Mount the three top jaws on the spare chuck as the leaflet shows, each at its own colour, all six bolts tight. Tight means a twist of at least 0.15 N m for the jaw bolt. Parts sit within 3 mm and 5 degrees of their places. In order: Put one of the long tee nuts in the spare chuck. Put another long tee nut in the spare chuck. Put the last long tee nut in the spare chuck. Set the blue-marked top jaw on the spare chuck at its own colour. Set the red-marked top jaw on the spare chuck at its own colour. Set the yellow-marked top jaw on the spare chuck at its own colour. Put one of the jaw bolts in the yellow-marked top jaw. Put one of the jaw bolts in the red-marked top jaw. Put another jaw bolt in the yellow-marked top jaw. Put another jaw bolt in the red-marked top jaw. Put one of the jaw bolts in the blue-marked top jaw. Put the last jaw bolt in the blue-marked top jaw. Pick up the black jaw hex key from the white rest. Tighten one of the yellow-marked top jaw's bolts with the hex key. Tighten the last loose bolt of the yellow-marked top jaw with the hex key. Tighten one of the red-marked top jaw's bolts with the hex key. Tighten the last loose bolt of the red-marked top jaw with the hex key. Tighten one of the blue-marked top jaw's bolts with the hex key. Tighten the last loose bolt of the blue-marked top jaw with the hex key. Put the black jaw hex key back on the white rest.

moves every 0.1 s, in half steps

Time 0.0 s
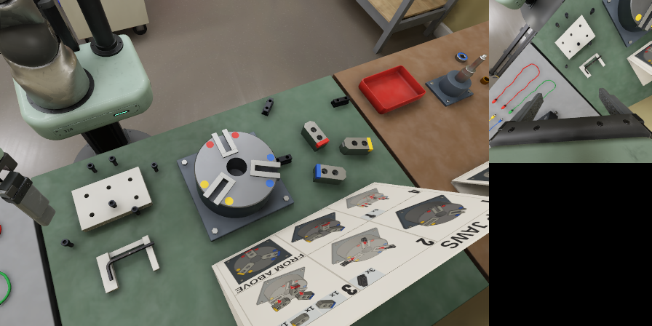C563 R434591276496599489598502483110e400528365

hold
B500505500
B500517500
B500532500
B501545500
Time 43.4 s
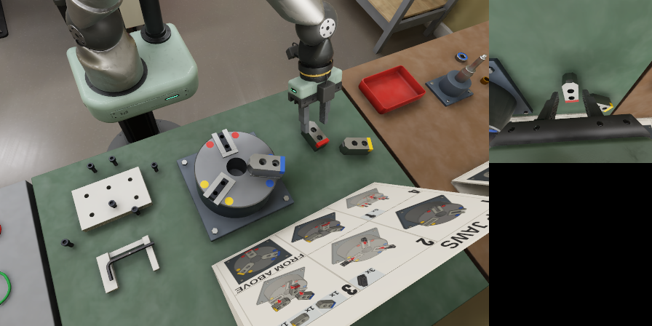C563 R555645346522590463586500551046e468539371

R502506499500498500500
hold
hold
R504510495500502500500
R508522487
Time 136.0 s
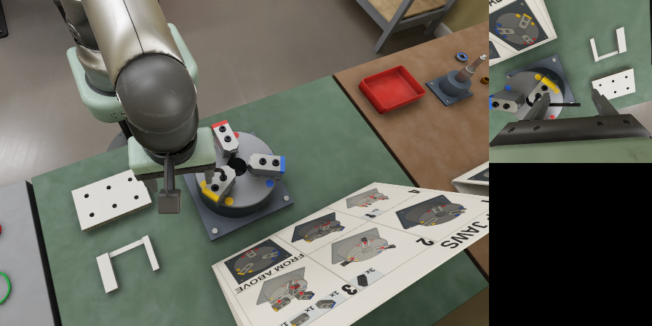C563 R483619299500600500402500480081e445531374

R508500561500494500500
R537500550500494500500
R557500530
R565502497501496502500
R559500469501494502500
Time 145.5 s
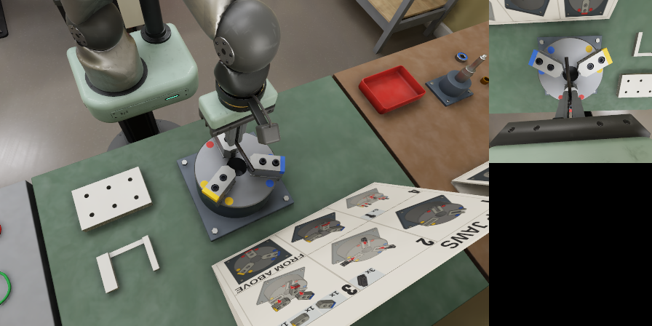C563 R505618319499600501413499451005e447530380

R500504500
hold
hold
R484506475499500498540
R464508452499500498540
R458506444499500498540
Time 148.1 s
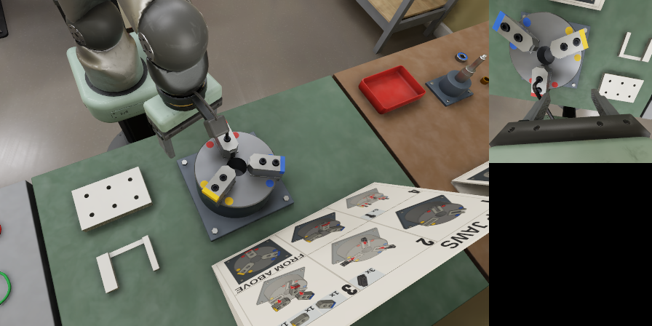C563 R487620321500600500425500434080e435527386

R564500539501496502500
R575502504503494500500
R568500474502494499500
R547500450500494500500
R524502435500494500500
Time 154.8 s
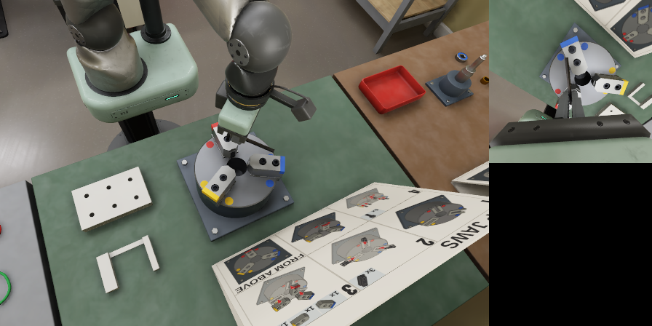C563 R508620321497600502458500409005e448530379

R493502490500570500500
R489502488500586500500
R487502490500592500500
R486502491500590500500
R488500494500582500500
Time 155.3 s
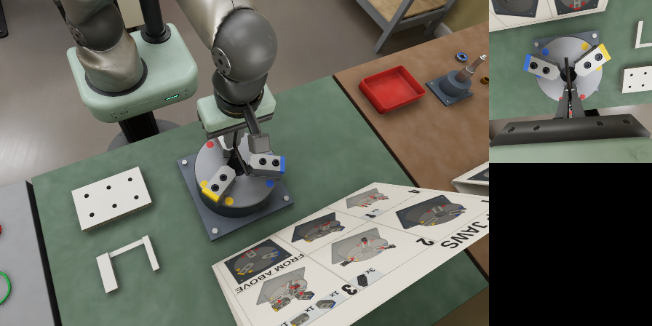C563 R505620318499600504405500468005e448530378

R488502497501574502500
R490502497501562502500
R492502499500546500500
R496502498500528500500
R499502498
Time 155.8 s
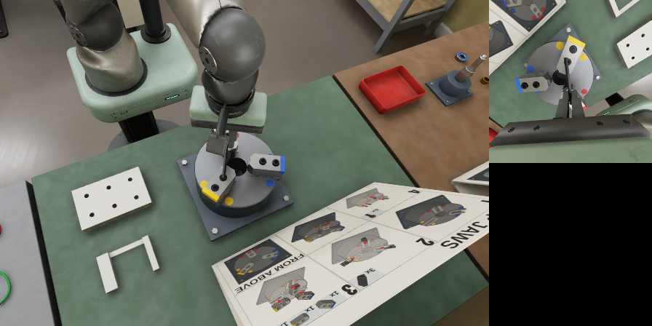C563 R503620318501600503400501508005e446530380

hold
hold
R502502499503492500500
R503500498502482499500
R504494499500484500500
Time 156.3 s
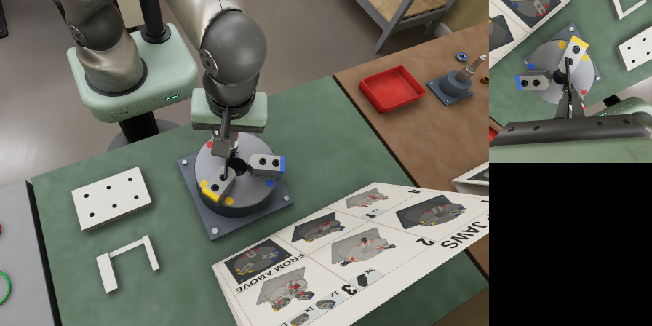C563 R503620318500600504400500501005e446530379

R503484500
R501478502
R498476507
R488482521497506500500
R482492533497510500500
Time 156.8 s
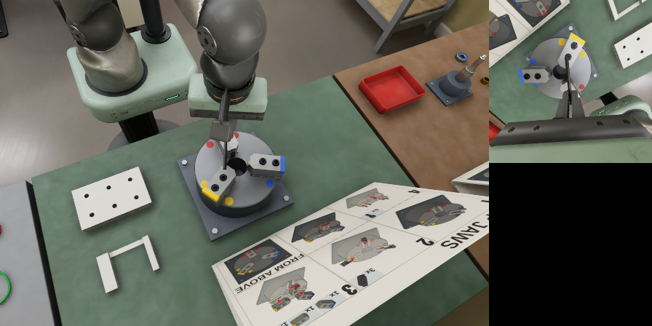C563 R502615320500600503400500501005e443529382

R488502527498506501500
R496508511
R500506503500502500500
R498502501500502500500
hold
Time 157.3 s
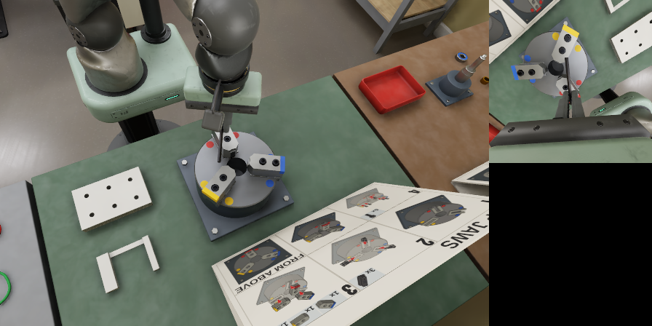C563 R500616324500600502400500505005e440528384

hold
hold
R500502500498498501500
R503504500498496501500
R503504500
R500504500
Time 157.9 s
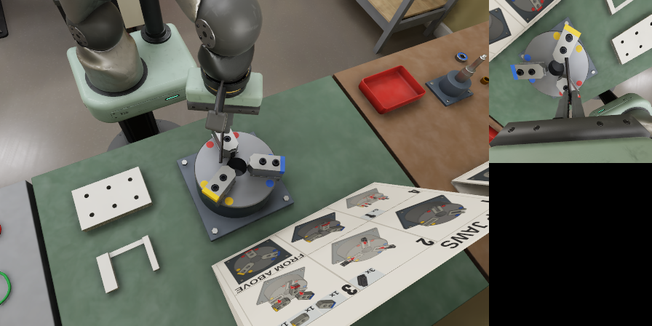C563 R500616324499600501400499503005e441528384

R498506501
R500506500
R500506500
R500506500
R500504500
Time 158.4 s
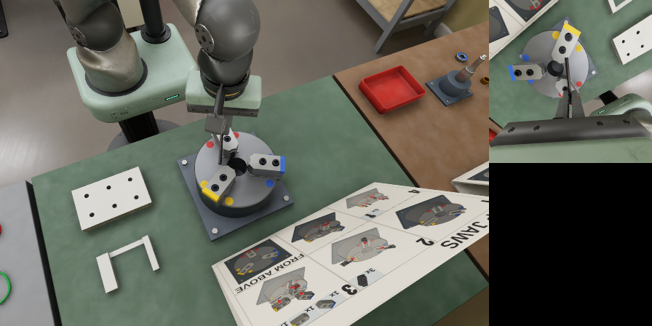C563 R500618324499600501400499503005e441528384

hold
hold
R471502491497500500540
R442504483496500498540
R438502484499498498540
R450500493500496500535
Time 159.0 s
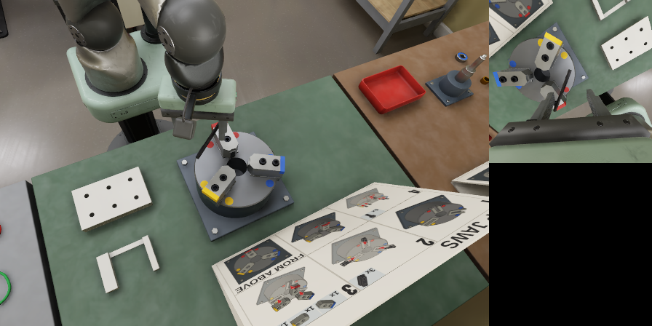C563 R490619321500600500400500502077e436528386

R452500513500496500500
R449500533500496500500
R467500552498494501500
R497500562500494503500
R529500556501494502500
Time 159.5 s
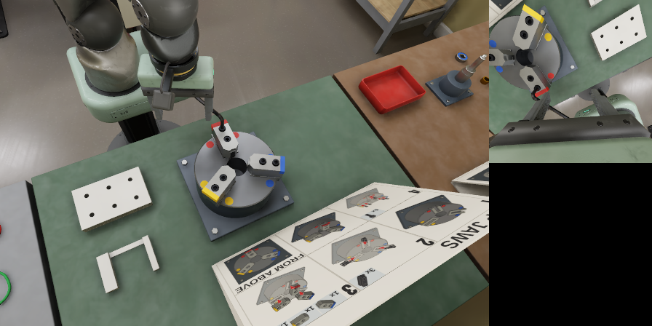C563 R483619333500600500400500497080e425527393

R552502536502494499500
R562502506500494500500
R562500479500494500500
R544500452
R518500437500496500500
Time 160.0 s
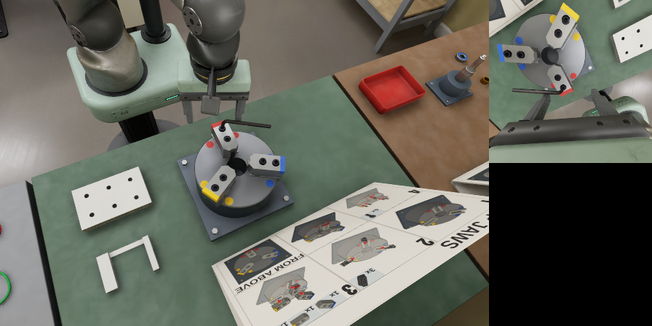C563 R496619330500600500400500492080e434527388

R487500435500494500500
R459500445500494500500
R439500475499494498500
R436500505499494498500
R448500534500494500500
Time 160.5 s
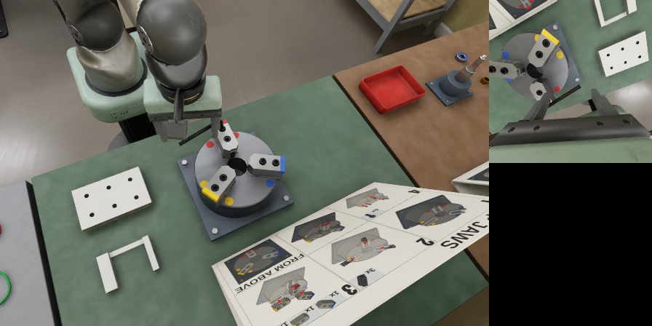C563 R484619322501600500401501486080e433527387

R469502553501494502500
R501500562500496500500
R529500556500496500500
R552500533501494502500
R565502507501494502500
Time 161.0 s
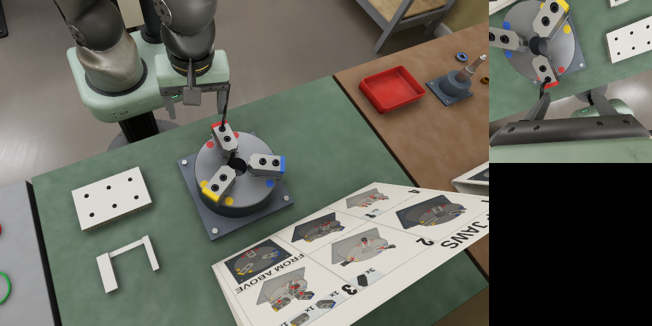C563 R490619334500600500402500481080e427527392

R561502475500494500500
R543500451500494500500
R512500436500494500500
R484500435499494498500
R459500451500496497500
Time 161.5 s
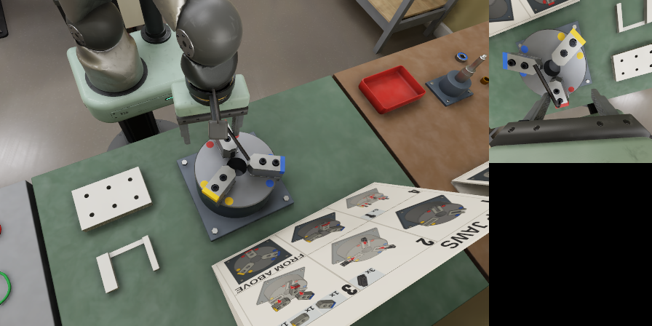C563 R494619320500600500403500476080e439528384

R441500474500496500500
R439500508500494500500
R447500537500494500500
R472500556498494501500
R502500563500494500500
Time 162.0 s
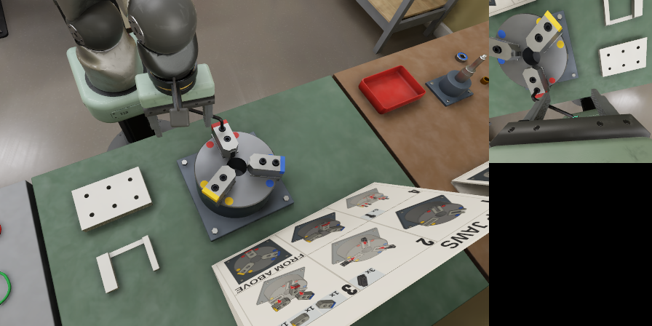C563 R482619327500600500404500471080e429527390

R534500552500494500500
R554502532500494500500
R564502502501494502500
R561500475
R542502449502494499500
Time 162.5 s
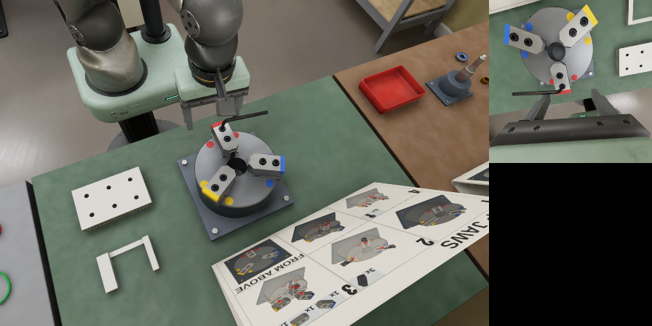C563 R497619329500600500406500466080e434527388

R514500435
R481500437499494498500
R456500451499494498500
R440500480500494500500
R437500509500494500500
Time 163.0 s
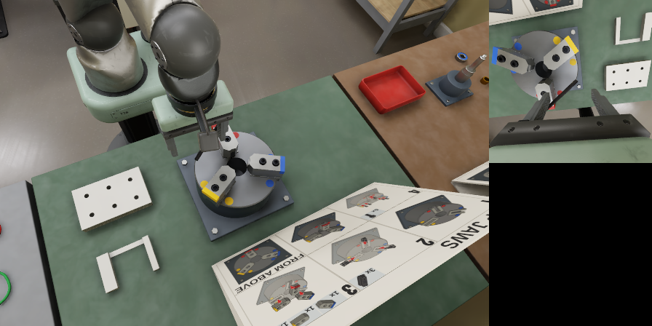C563 R488620317500600501408501460080e437528383

R451500539498494501500
R472500556498496501500
R505500561500496500500
R534500552500494500500
R557502530501494502500
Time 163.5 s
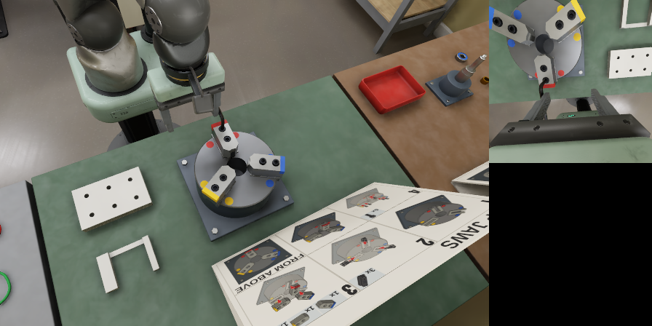C563 R487620331500600499410500456080e429527392

R567502503501494502500
R559502471502494499500
R541500447502494499500
R509500436500494500500
R481502437500494500500
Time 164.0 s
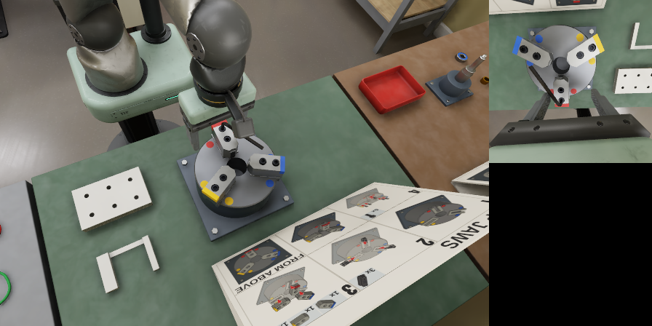C563 R497620320500600500413500451080e440528383

R454500455499494498500
R439500478499496498500
R440500513500496500500
R451500539500494500500
R477500557498494501500
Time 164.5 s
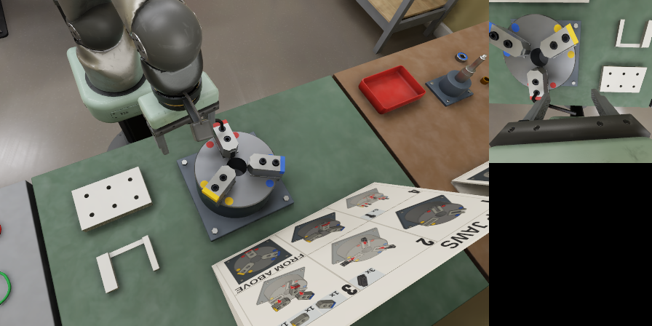C563 R483620321501600500416501446080e433527386

R507500562498494501500
R537500550501494502500
R557500530501494502500
R566502498
R560500470502496499500
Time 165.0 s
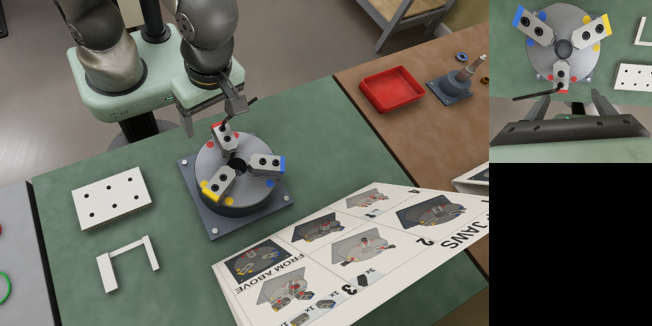C563 R496620328499600500418500442080e434527388

R537500445502494499500
R512500436500494500500e540508470
R495500449499496498500
R495502476
R514500519502500503500
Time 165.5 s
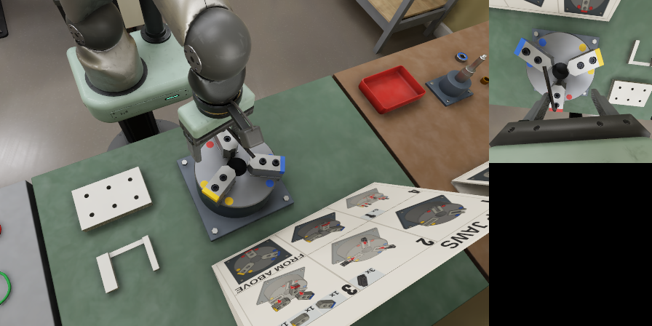C563 R498620317500600501421500439080e443529381

R538498554506500505500
R532498546
hold
hold
R500500500500500500460
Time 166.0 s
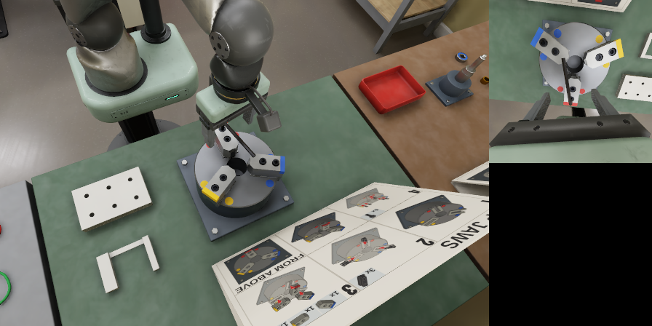C563 R503620325498600503421500439080e444529382

R500500500500500500460
R502500499500500500460
R500500500500500500480
R500500500
hold
hold
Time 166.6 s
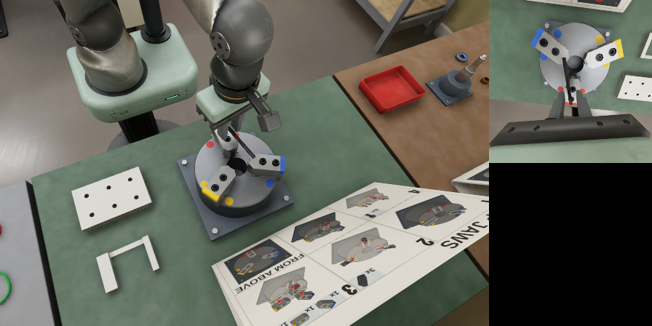C563 R503620324498600503421500439022e444529382

hold
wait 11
R501500502500494500500
R501498502500490500478
hold
hold
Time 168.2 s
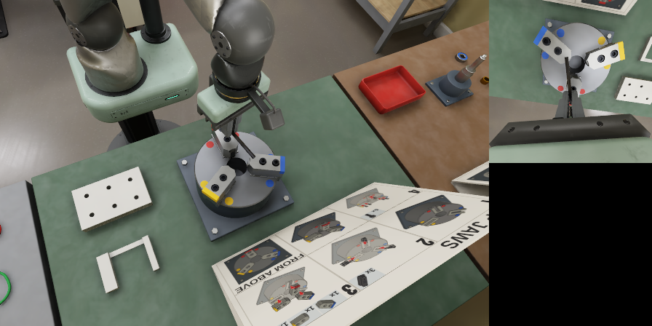C563 R504620325498600503423500436005e444529382

hold
R500500500500502500500
R497500500500522500500
R493502498500546500500
R489502496500568500500
R486502495503586500500
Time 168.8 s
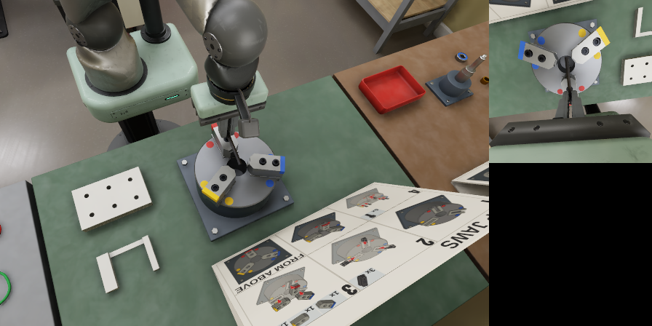C563 R502620324499600504404500472005e443529382

R483502498502592499500
R484500502500590500500
R485502504501582502500
R488502504501572502500
R491502504501560502500
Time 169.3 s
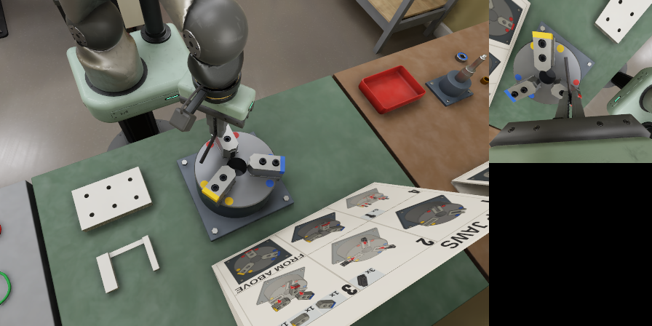C563 R498620324502600503411500545005e440528384

R494502505502548499500
R495502504502528499500
hold
hold
R502502499502492499500
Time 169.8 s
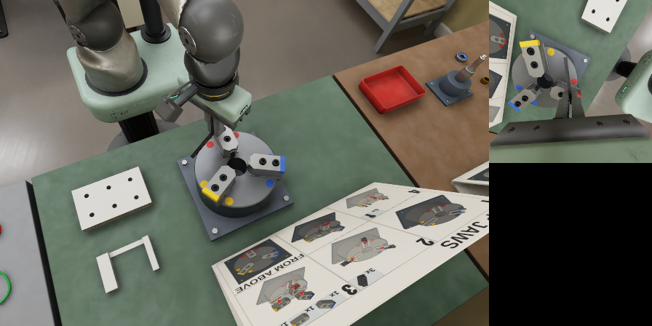C563 R497620325503600502419501559005e438528385

R503500498502482499500
R503492498500484500500
R503482498500490500500
R506472495499490498500
R512472489500482500500
